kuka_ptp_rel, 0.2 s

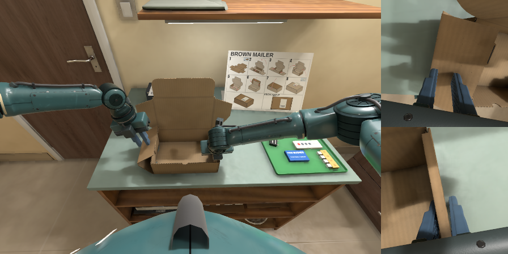R joints 82 23 -116 96 48 -64 88, 504 -101 24, 44 -8 -89, 3 -99 11, 16. L joints 94 42 -113 94 100 -59 49, 485 174 108, 2 -21 -98, 3 -98 21, 22. Torso joints 451. Base. Head 0 45. Camera 108 0 562, 71 0 -71, 0 -100 0

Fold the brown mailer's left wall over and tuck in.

R: PTP_REL {A1 -0.05, A2 -0.05, A3 -0.02, A4 -0.05, A5 -0.04, A6 0.00, A7 0.03}
R: GRIP(13.0)
L: PTP_REL {A1 1.17, A2 -5.58, A3 -1.06, A4 -0.87, A5 -2.58, A6 -3.21, A7 5.88}
L: GRIP(22.5)
